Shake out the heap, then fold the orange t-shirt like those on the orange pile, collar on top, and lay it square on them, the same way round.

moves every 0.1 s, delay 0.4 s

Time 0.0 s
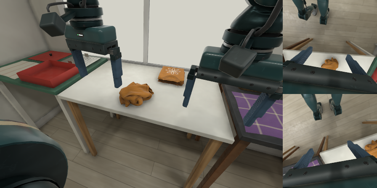C537 R541549298500600499412501547110e601507255 L473542323501600500411500546110e403493295 E528537

hold
R500498500 L500498500
R500492500e500492500 L500492500e500492500
R500485500e500484500 L500485500e500484500
R500479500e500479500 L500479500e500479500
R500474500e499477500 L500474500e501478499
R500476500e499478500 L500476500e500479499
R500478500e500480500 L500478500e500480500
R500480500e500480500 L500480500e500480500
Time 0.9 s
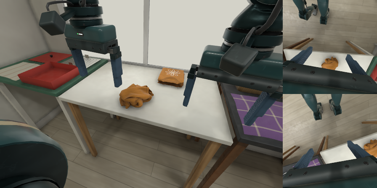C537 R541549298500600499412501547110e601506255 L473542323501600500411500546110e403493295 E528537

R500482500e500480500 L500482500e500480500
R500480500e500480500 L500481500e500480500
R500481500e500481500 L500481500e500480500
R500481500e500481500 L500481500e500480500
R500484500e501482500 L500484500e499481501
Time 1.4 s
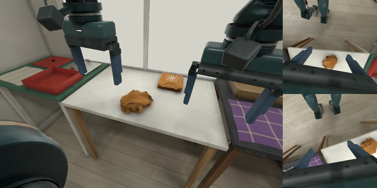C537 R541548298500600499412501547110e600506255 L473541323501600500411500546110e403492294 E528537

R500490500e501486501 L500490500e499486502
hold
hold
hold
hold
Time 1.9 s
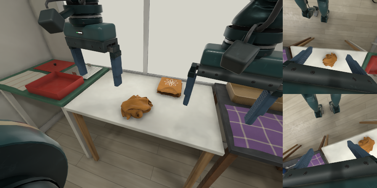C537 R541549298500600499412501547110e601507256 L473542323501600500411500546110e403493295 E528537

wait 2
B502503501
B505507502
B509511503
B511515504
B513519504
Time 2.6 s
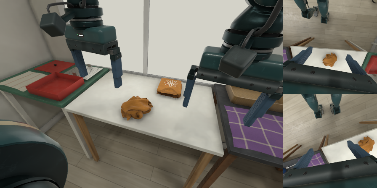C537 R541549298500600499412501547110e601507256 L473542323501600500411500546110e403493295 E528537

B516522505
B518524506
B520527507
B522530508
B524532509
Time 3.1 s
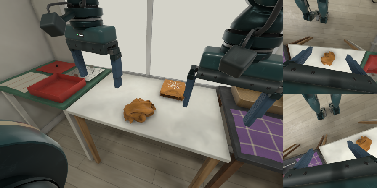C537 R541549298500600499412501547110e600507257 L473542323501600500411500546110e402493296 E528537

B525535509
B526536509
B527537509
B528538509
B528538510
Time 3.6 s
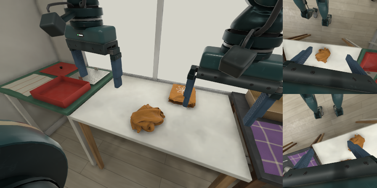C537 R541549298500600499412501547110e600507258 L473542323501600500411500546110e402493297 E528537

B528538510
B527538510
B527538509
B526536509
B525534509
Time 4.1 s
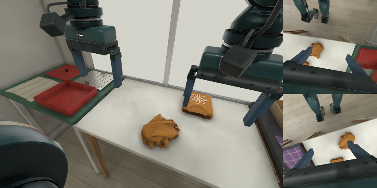C537 R541549298500600499412501547110e600507258 L473543323501600500411500546110e402493297 E528537

B524533509
B523530508
B521528507
B518525506
B516522505
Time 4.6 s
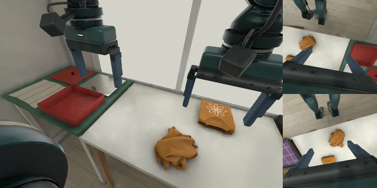C537 R541549298500600499412501547110e600507258 L473542323501600500411500546110e402493296 E528537

B514518505
B511515504
B508511503
B506508502
hold
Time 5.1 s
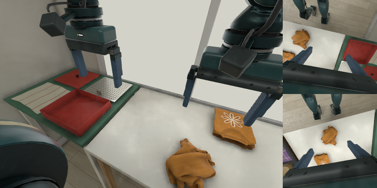C537 R541549298500600499412501547110e600507257 L473542323501600500411500546110e402493296 E528537

hold
hold
hold
hold
hold
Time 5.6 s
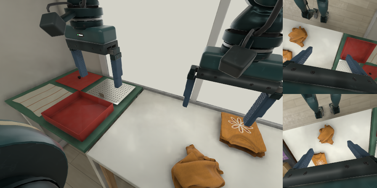C537 R541549298500600499412501547110e601507255 L473543323501600500411500546110e403493294 E528537

hold
hold
E490506
E465520
E434537
E411549
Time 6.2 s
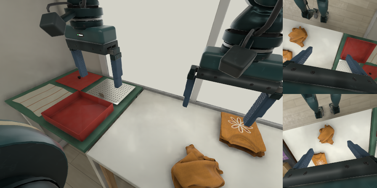C537 R541549298500600499412501547110e601507255 L473542323501600500411500546110e403493295 E528537

E408551
E427541
hold
hold
hold
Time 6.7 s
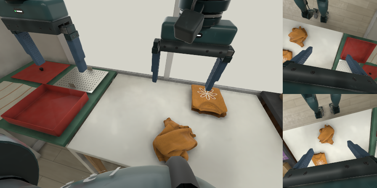C547 R516545310501600500401501516110e586503289 L443538311500600501401500515110e386489262 E509547

hold
hold
hold
hold
R500504499499507500500
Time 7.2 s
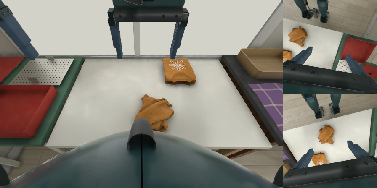C552 R504544312501600500400501501110e577501302 L432537303500600501400500500110e383487246 E500552

R500507498499514501500
R501509498499517501500
R501510498498517501500
R501511498498517501500
R501511497498517500497
R501511497499516500500
R501512497499516501500
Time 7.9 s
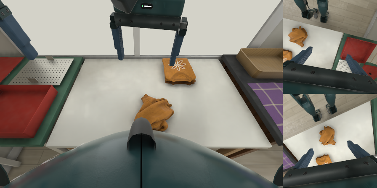C552 R504547311499600498403500524110e578502302 L432537303500600501400500500110e383487246 E500552

R501513497498517501500e505500498
R501513497498517501500
R501513497499516501500
R501514497499516501497
R501515496499516501500
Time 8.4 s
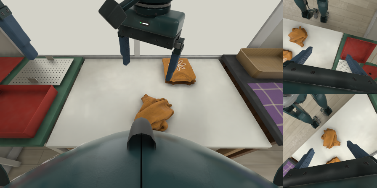C552 R504554310497600495416500554107e580503302 L432537303500600501400500500110e383487246 E500552

R501515496499517501500
R501515497499517501500
R501515497499517501497
R501516496499516502500
R501516496499516502500
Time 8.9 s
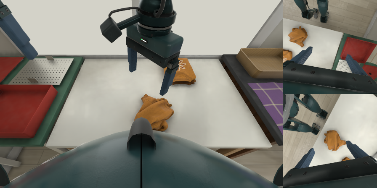C552 R505562308494600495437500577104e583504301 L432537303500600501400500500110e383487245 E500552

R501516496499517501500e504500499
R501517496499517501500e503499499
R501517496499516502500
R501516496499516502496
R501516496500517502500
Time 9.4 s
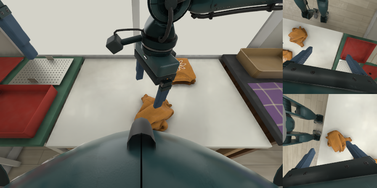C552 R505571306490599496465500594101e585505301 L432537303500600501400500500110e383487245 E500552

R501517496500517501500
R501517496500516501500
R502517496500516501500
R502517496500517502500
R501517496500517502497
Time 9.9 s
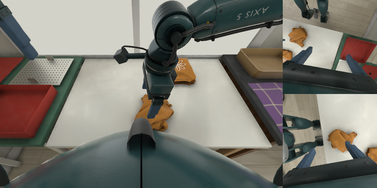C552 R506580304486599499496500600097e586507301 L432537303500600501400500500110e383487246 E500552

R501517496500517502500e496499501
R501516496500516501496e495499502
R501515496500516501500
R501516496500517501500
R501516496500517501500
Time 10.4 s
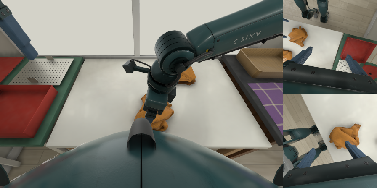C552 R506590301484599505528500596097e585508302 L432537303500600501400500500110e383487246 E500552

R501516496501517502497
R501516496501517502500
R501515496501517501500
R501514497501517501500e489507505
R501514497501516501500
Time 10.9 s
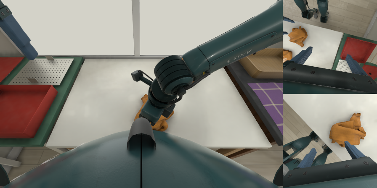C552 R507599299484598511556500583090e582511304 L432537303500600501400500500110e383487246 E500552

R501514497501517501500
R501514497501517501497
R501513497501517501500
R501512497501517501500
R501512497501517500500
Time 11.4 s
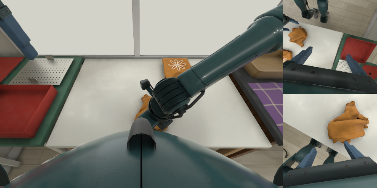C552 R508607297486597518579500561090e578516308 L432537303500600501400500500110e383487246 E500552

R501511497501517500500e489512505
R500511498501517500500e490512505
R500510498501517500497e490514504
R501509498501516500497e491513503
R501508498502515501500e491512502
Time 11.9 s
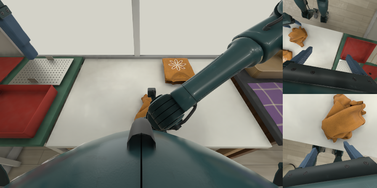C552 R508613296492597524594500533087e573525311 L432537303500600501400500500110e383487245 E500552

R501505499501510500497
R500502500
hold
hold
hold
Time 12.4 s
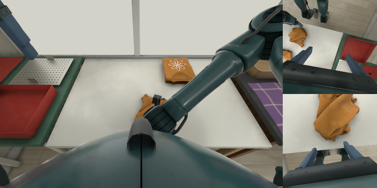C552 R508618295498596528600500506084e568531312 L432537303500600501400500500110e383487246 E500552

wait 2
L499500500500498500500
L497500500500496500500
L494501501501493499500
L492501502501490499500
L490501502501488498500
L489501501501485498500
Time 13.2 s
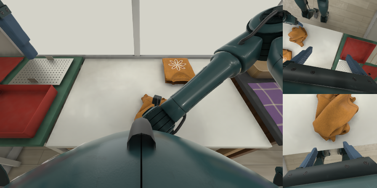C552 R508618295498596527600500506084e568531312 L431537303500600501400500497110e383487245 E500552

L487503501501482498500
L485504502501480497500
L484504502501477497500e489515492
L483505502501475496500
L483507501500474496500
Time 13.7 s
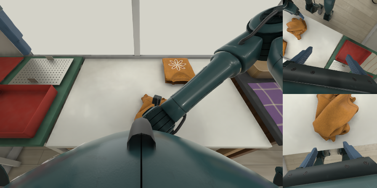C552 R508618295498596527600500506084e568531312 L425537304503600503404504472110e380491242 E500552

L482509501499472495500
L482511502499470495500e489521493
L484513502498469494500e489523495
L485515502497468493500e490524495
L486516503496467493500e491525497
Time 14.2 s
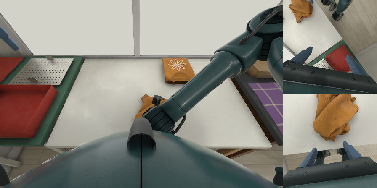C552 R508618295498596527600500506084e568531312 L416541305510599506429511430110e374500237 E500552

L489518504495466493500e491527499
L491520504494466493500e492527501
L494522505493466493500e493528503
L497523506492466493500e494529506
L501523507491467493500e495529508
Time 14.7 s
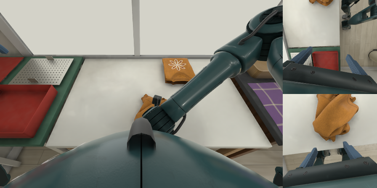C552 R508618295498596527600500506084e568531312 L408550306518598509485511402110e368514235 E500552

L505523509491468493500e496529512
L508524510490469494500e498529515
L512525512489470495500e499529519
L518525515489470495500e502528524
R500500500 L524525518489471495500e505526528
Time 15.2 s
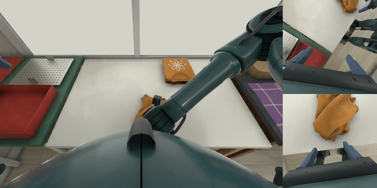C552 R508618295498596527600500506084e568531312 L407563310527596507547494412110e365530239 E500552

L530525520489474496500e508525533
L536524522489476498500e511524537
L541523523490477500500e515518542
L543520522491479502500e517511542
L544516520492480504500e520505543
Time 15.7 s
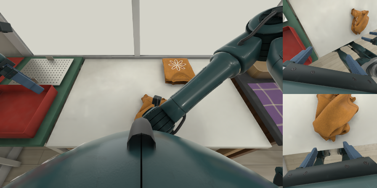C552 R508618295499596527600500506084e568531312 L418576318533594503583473452110e367545253 E500552

L543513517494481506500e522501541
L541511515496482507500e524498539
L539509514498483509500e525492538
L535508513500483510500e524487534
L531506512503484510500e524485530
